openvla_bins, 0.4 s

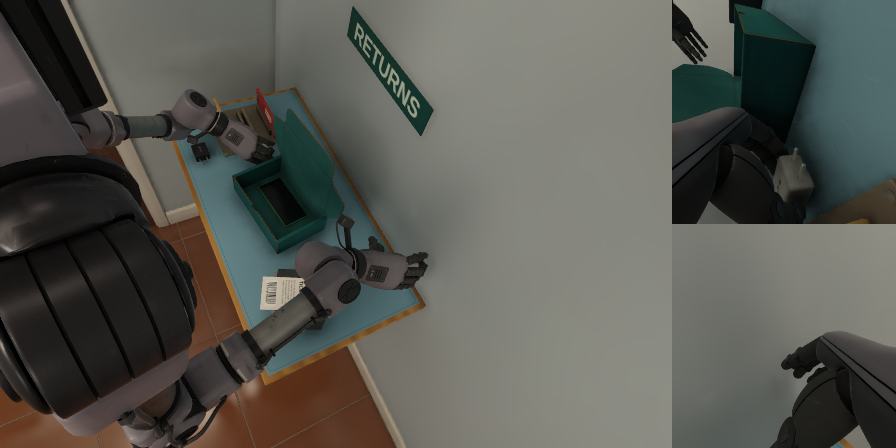R 132 57 847, 32 -21 92, 90 36 -23, 96, tips 15 -12 123, 26 105 124, 5 106 125, -16 106 122, -40 102 103. L -216 -206 1116, 42 -2 91, -65 -70 29, 35, tips 15 -23 124, 23 -73 126, 5 -73 125, -13 -67 122, -32 -68 109. Base. Camera 912, 14 -49 -86

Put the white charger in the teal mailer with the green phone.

128 128 128 128 128 128 255 128 128 128 128 128 128 128 128 128 128 128 128 128 128 128 127 105 105 132 126 128 53 128 128 128 128 130 128 128 130 127 128 130 128 128 130 128 128 128 128
